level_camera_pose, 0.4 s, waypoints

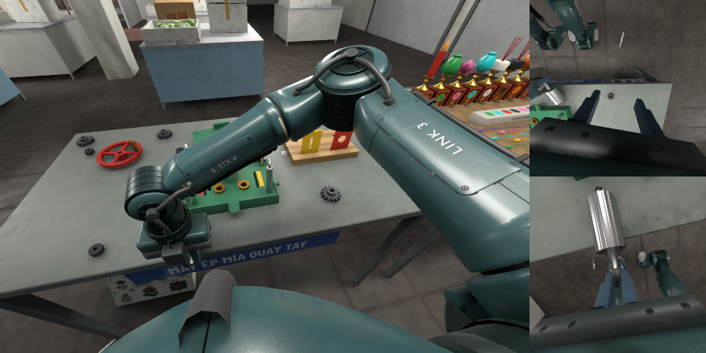R -154 424 180, 1 100 -2, 98 -1 20, 13. L -429 225 109, -1 100 -1, -100 0 3, 60. Base. Head -12 45. Camera 1301, 0 70 71, 100 0 0
R461606295501600498598499520013 L393556277499600499400500503060 B500500500 E500500

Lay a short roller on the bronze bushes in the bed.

R459587308501600500598500520000
